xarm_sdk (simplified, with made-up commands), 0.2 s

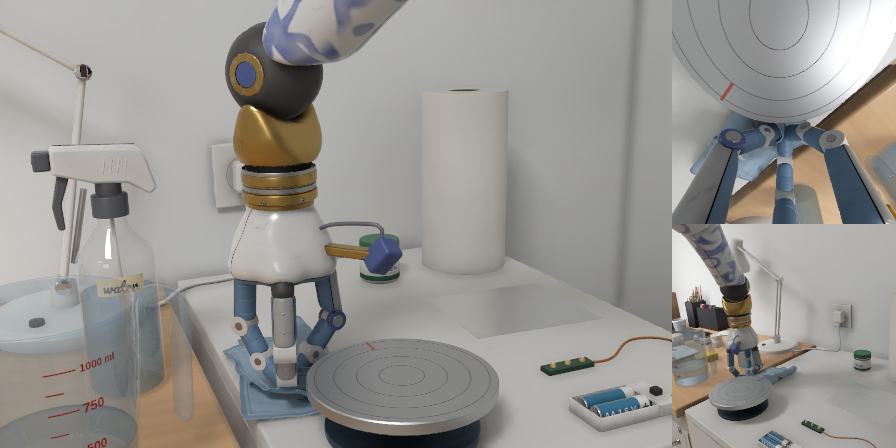R 554 296 28, 1 0 -100, -21 98 0, 0, tips 0 -10 145, 6 4 143, -5 4 144. Camera -17 459 308, 91 -33 -25, -35 -94 -3
arm.set_servo_cartesian([553.9, 295.5, 28.3, -179.8, 0.5, -168.0])
arm.set_gripper_position(0)
arm.move_thumb(0.0, -10.0, 145.0)
arm.move_index(6.1, 4.3, 143.4)
arm.move_middle(-5.1, 4.0, 143.8)

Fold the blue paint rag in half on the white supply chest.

arm.set_servo_cartesian([554.0, 295.7, 30.0, -179.9, 0.5, -168.1])
arm.set_gripper_position(3)
arm.move_thumb(0.0, -4.0, 142.0)
arm.move_index(0.1, 0.3, 140.4)
arm.move_middle(0.9, -1.0, 139.8)
